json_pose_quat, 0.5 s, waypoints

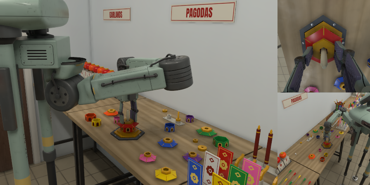R 431 259 76, 1 1 -100, 87 49 1, 49. Base. Camera 402 -844 507, 7 96 -27, 100 -7 1
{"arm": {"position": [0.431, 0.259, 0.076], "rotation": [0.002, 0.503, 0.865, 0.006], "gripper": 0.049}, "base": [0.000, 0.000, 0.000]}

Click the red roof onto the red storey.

{"arm": {"position": [0.432, 0.260, 0.076], "rotation": [0.000, 0.499, 0.867, -0.001], "gripper": 0.060}}
